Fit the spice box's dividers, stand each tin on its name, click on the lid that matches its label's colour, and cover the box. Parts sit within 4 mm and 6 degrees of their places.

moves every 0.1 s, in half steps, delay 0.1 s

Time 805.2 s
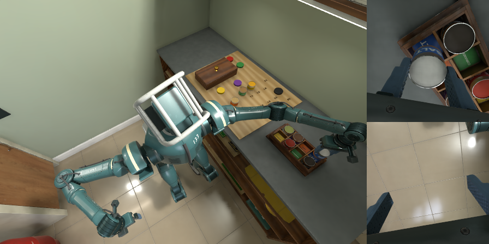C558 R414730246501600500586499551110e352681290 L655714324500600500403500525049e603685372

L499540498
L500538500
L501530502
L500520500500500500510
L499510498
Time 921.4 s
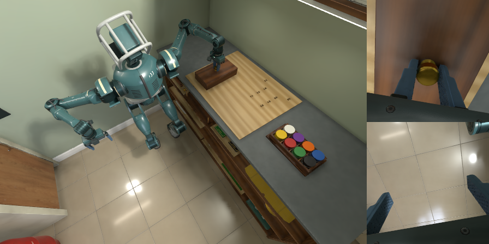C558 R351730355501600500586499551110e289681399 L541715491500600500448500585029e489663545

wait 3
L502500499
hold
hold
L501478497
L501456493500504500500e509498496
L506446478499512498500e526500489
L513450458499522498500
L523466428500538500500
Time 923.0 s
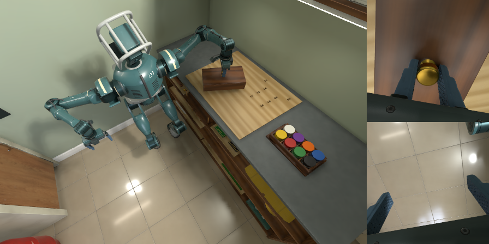C558 R351730355501600500586499551110e289681399 L552702454500600501516499599029e523670523

L521494425499540498500
L511492457499522498500
L507492475499514498500
L507494475498514501500
L507496475498512501500
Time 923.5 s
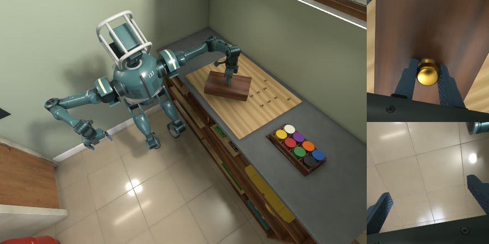C558 R351730355501600500586499551110e289681399 L555701443500600500535500594029e533677508

L507496475500512500500
L507494475500514500500
L507494474500514500500
L514494454499524498500
Re499500498 L523490419499544498500e524482426
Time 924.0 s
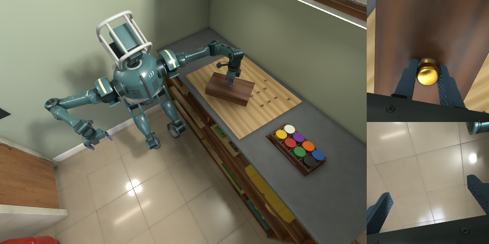C558 R351729355501600500586499551110e289681399 L558701432500600500554500584029e537679499

L530490397502556499500e523476402
L531488390499558498500e519478393
Re500498500 L526490405499550498500e510484407
L520490432499536498500e502480436
L511494459499522498500e499486461
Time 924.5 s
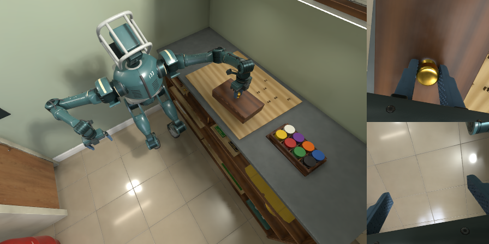C558 R351730355501600500586499551110e289681399 L565699408500600501586500552029e541673474

L504496483e500494483
Le500498496
hold
hold
B503500500
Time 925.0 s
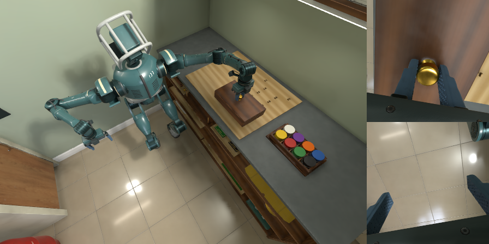C558 R351730355501600500586499551110e289682399 L565699407501600500586499550029e541673472

B510500500
B520500500
B530500500
B539500501
B547500501
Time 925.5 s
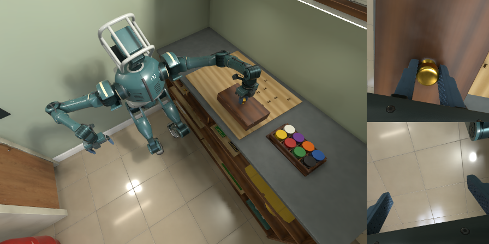C558 R359729342501600500586499551110e296682388 L573698394501600500586499550029e548673461

B554500501
B560500500
B564500501
B566500501
B566500501
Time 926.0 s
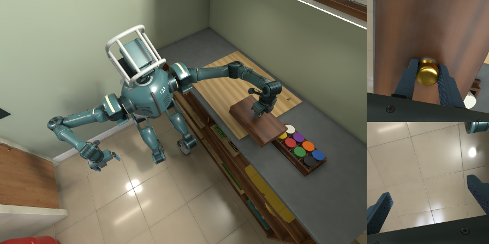C558 R375730315501600500586499551110e313682358 L589699368501600500586499551029e564673433

B566500501
B563500501
B559500500
B554500500
B547500501
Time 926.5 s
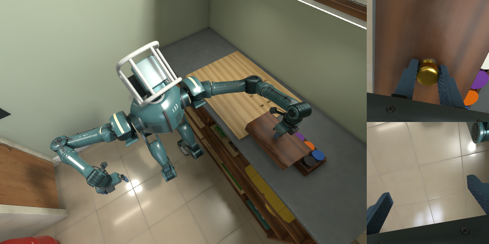C558 R392730285501600500586499551110e330682329 L606699339501600500586499551029e582673404

B539500501
B530500500
B520500500
B510500500
hold
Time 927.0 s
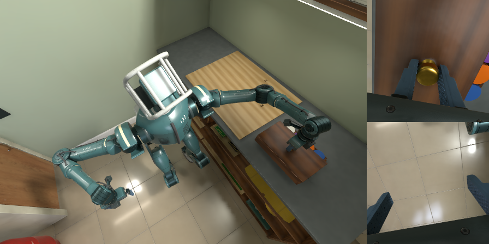C558 R400730272501600500586499551110e338682316 L614699326500600500586499551029e589673391

hold
hold
hold
L503496501
L520496511
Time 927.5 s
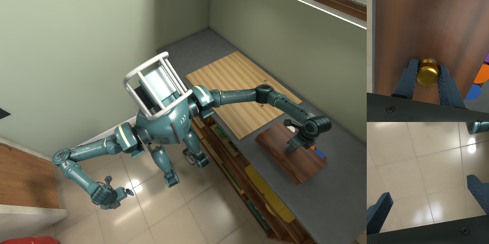C558 R400730273501600500586499551110e337682316 L614699327501600500586499551029e589673392

L541496522502500499500
L560498530
L567498533503500497500
L571498536
L565500532503500497500
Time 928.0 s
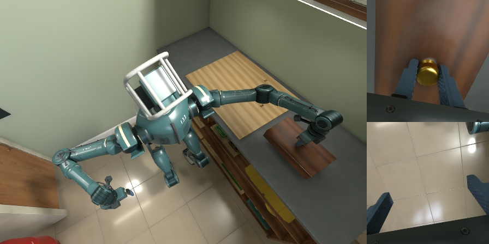C558 R400730273501600500586499551110e337682316 L632699336501600502586498551029e589672391

L545510521503500497500
L523520510505500496500
L508526503505500496500
L500528500503500497500
L497522499
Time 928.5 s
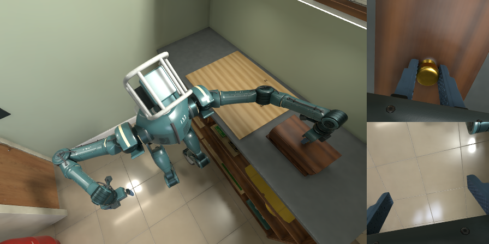C558 R400730273501600500586499551110e337682316 L636705338505600506586493550029e589674390

L498514501
L501506508
L503500514
L503498512498500501500
L500500506495500504500
